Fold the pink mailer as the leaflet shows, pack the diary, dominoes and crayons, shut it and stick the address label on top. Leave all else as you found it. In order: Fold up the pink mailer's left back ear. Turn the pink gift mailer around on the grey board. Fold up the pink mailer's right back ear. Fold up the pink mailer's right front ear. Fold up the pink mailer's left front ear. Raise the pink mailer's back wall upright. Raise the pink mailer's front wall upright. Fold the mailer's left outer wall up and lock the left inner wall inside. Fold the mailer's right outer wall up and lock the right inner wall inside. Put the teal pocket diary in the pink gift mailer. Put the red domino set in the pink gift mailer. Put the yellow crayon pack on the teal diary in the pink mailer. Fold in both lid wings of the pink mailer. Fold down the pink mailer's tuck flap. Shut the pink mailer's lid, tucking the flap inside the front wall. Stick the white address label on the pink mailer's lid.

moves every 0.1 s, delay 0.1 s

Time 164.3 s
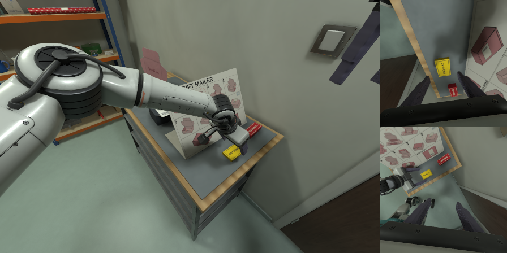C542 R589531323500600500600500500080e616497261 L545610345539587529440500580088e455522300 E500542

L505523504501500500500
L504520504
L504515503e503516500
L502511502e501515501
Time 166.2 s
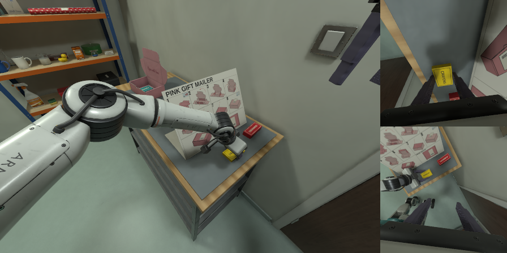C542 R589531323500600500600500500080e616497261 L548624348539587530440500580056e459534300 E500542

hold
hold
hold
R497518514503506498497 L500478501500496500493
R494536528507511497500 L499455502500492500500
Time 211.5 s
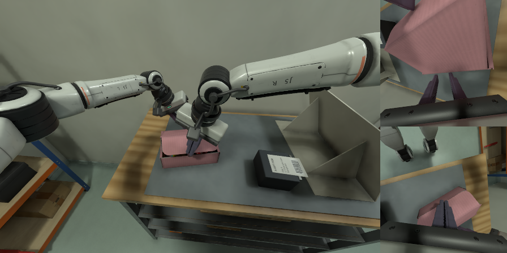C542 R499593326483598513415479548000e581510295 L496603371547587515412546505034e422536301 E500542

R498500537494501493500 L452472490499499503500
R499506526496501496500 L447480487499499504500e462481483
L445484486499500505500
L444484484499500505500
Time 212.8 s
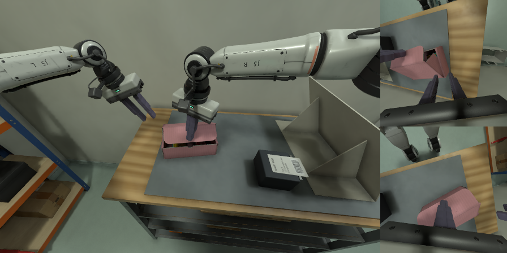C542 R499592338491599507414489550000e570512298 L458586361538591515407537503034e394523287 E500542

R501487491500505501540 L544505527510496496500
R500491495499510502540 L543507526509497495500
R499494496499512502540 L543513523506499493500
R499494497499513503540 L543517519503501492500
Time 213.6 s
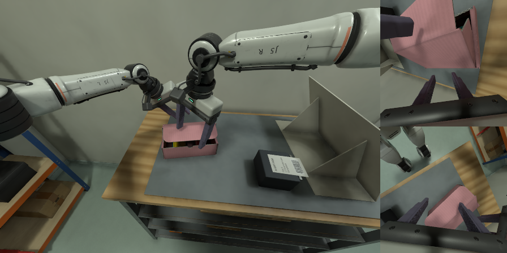C542 R499584333487599508432485572107e575506295 L493597380552580530415552507052e415535299 E500542

R501495498499513502500 L508537516500500499500
R502495499499513503500 L504534510499499499500
R503496500499513503500 L502525503
R504497501499513503500 L501514497
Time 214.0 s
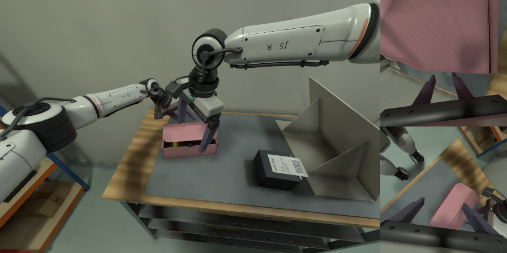C542 R500582332485598510448484584122e577504294 L498612387554579529416554507052e428546301 E500542

R504498501499513503500 L500506493499501500500
R505499502499512502500 L500502490498501500500
R505499503499511502500e504494496 L501500487496501500500
R504499503500510502500 L502500485495502500500
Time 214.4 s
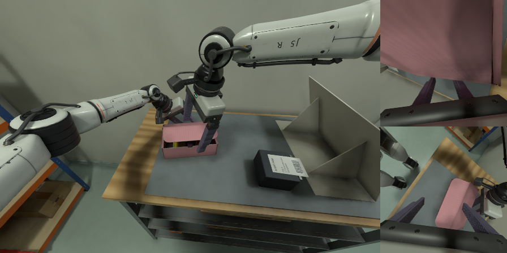C542 R501581333483598511466483593122e579503293 L498615384554580527416554507052e427548301 E500542

R503499502500508502500 L504501483494502500500
R503500501499505501500 L503501483494502500500
L502501484494503500500
R500500500500501500500 L502500486495502500500
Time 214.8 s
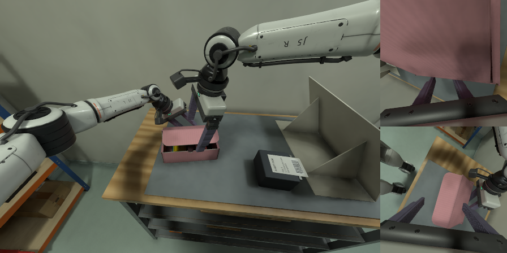C542 R503581334482598513478483596122e581501292 L499616377555581519417555504052e425547301 E500542

L502500488496502500500
L501500490497502500500
L501500494498501500500
L501500496
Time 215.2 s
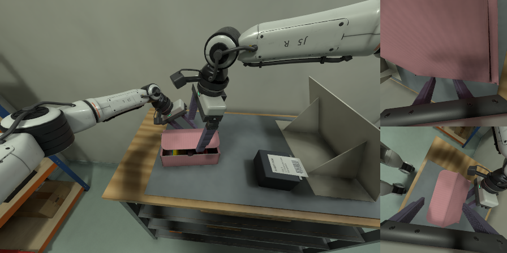C542 R503581334482598513479483596122e581501291 L500616372555582512417555503052e425547300 E500542

L501500498499500500500
hold
L500500500
hold
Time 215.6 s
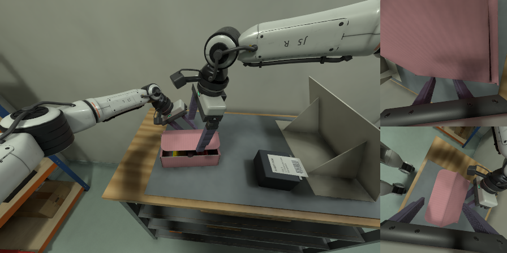C542 R503581334482598513479483596122e581501291 L500616371555583511417555502052e425547301 E500542

hold
hold
hold
L499499500
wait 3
R498512499496499500494
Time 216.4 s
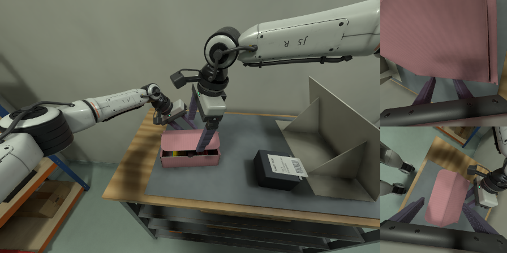C542 R503581334482598513479483596122e581501292 L500616371555583511417555502052e425547300 E500542

R495524499492499500490
R494529501490500499500
R495525503489500499493
R497515503
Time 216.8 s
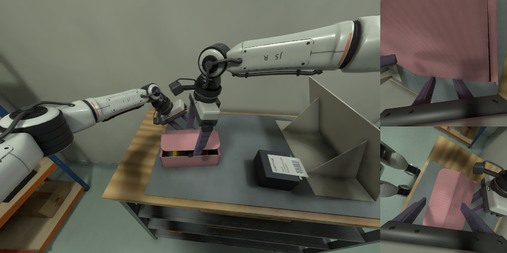C542 R501590334483599501478495598106e577507295 L500616371555583511417555502052e425547300 E500542

R499507503500500500500
R500504503505500501500
R500505504509500501497
R500508506509500500500
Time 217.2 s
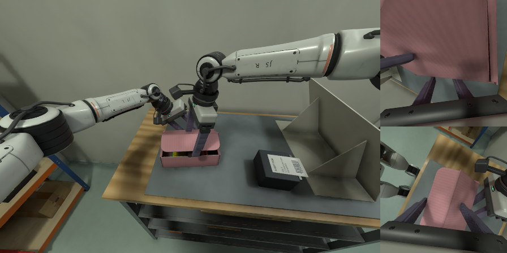C542 R500594335482598502478494597105e575511297 L500615371555583511417555503052e425547301 E500542

R501510508508500500494 L500501500
R501510509509500500500
R501511509510500500490
R501508508510500500500
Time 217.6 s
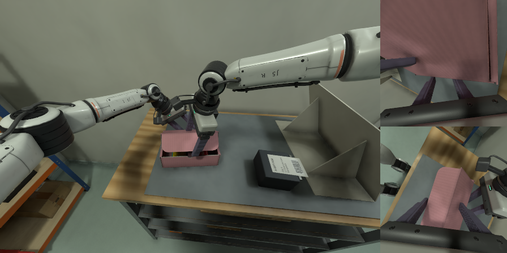C542 R500596339481597518479478595097e577508296 L500615371555582511417556502052e425547301 E500542

R502509506509500499490
R502508507508500499500
R502508505506500498490
R502506505504500498500
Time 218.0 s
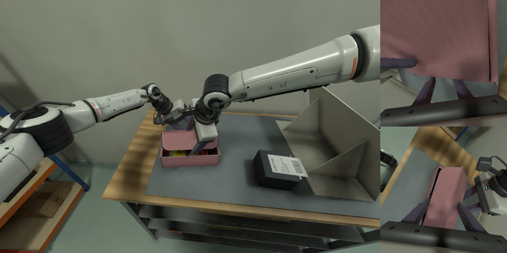C542 R500598342480592533479463590085e578505295 L500615371555582511417556502052e425547301 E500542

R502506502501500498500
hold
hold
hold
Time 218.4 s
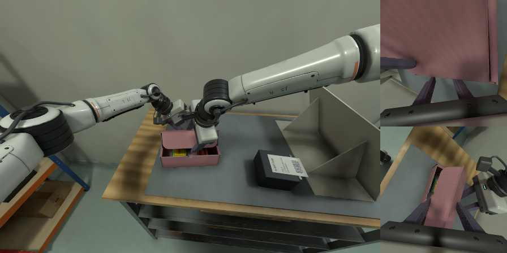C542 R500598343480591537479459589081e577504294 L500615371555582511417556502052e425547301 E500542

R502507500497500498496
R503509499495500498492
R503511497493500498500
R503511496490500498500
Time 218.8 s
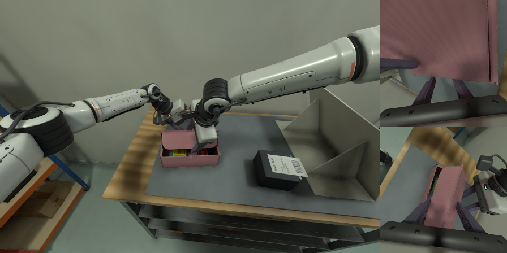C542 R500599343480591535479461590083e577505295 L500615371555582511417556502052e425547301 E500542

R504512493490499497500
R504510492491499497490
R503509493489500497500
R502507494486500498504
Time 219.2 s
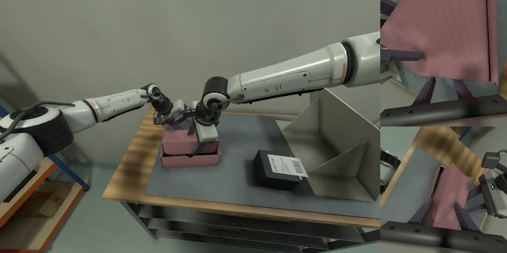C542 R501602340480595525478471593069e578508295 L500616371555583511417556502052e425547300 E500542

R502508493483500498500
R501508491483500498513
R500508491486500499500
R499508491490500500500
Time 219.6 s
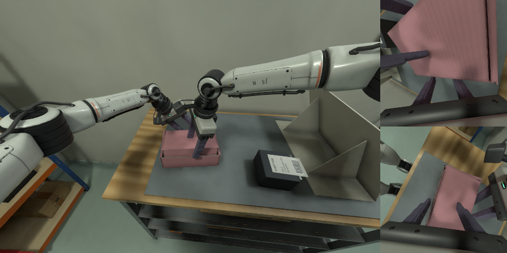C542 R501604338483598505478492597082e575514298 L500616371555583511417555502052e425547300 E500542

R499509492
R500510494497500500489
R500511493497500499500
R501510493496500499500
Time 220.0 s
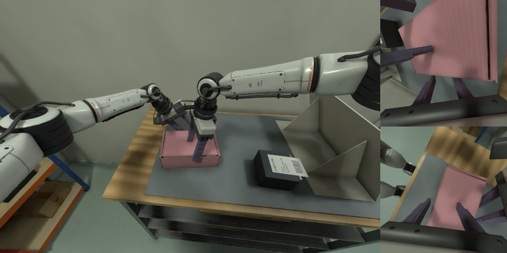C542 R501607336482598498478498598082e574518299 L500616371555583511417555503052e425547300 E500542

R501507494
hold
hold
R501498497 L497494502
